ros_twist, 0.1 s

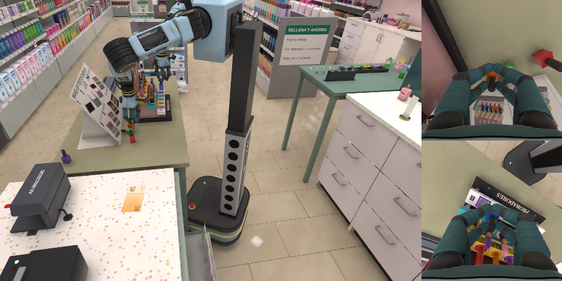R 387 -69 1053, 1 -1 -100, -87 50 -1, 0, tips 18 -6 130, 19 7 130, -19 14 131, -19 -13 131. L 383 261 960, 0 0 -100, -26 97 0, 0, tips 18 9 130, 19 -4 131, -19 -13 131, -19 13 131. Base. Camera -334 1146 1610, 26 -77 -58, -94 -34 3

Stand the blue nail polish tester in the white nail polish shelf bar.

right_twist: {linear: {x: 0.009, y: 0.029, z: -0.034}, angular: {x: 0.00, y: 0.00, z: -0.04}}
right_gripper: {position: 0.000}
right_thumb: {thumb_x: 0.000, thumb_y: 0.000, thumb_z: 0.000}
right_index: {index_x: 0.000, index_y: 0.000, index_z: 0.000}
right_middle: {middle_x: 0.000, middle_y: 0.000, middle_z: 0.000}
right_ring: {ring_x: 0.000, ring_y: 0.000, ring_z: 0.000}
left_twist: {linear: {x: 0.000, y: 0.000, z: 0.000}, angular: {x: 0.00, y: 0.00, z: 0.00}}
left_gripper: {position: 0.000}
left_thumb: {thumb_x: 0.000, thumb_y: 0.000, thumb_z: 0.000}
left_index: {index_x: 0.000, index_y: 0.000, index_z: 0.000}
left_middle: {middle_x: 0.000, middle_y: 0.000, middle_z: 0.000}
left_ring: {ring_x: 0.000, ring_y: 0.000, ring_z: 0.000}
cmd_vel: {linear: {x: 0.000, y: 0.000}, angular: {z: 0.00}}
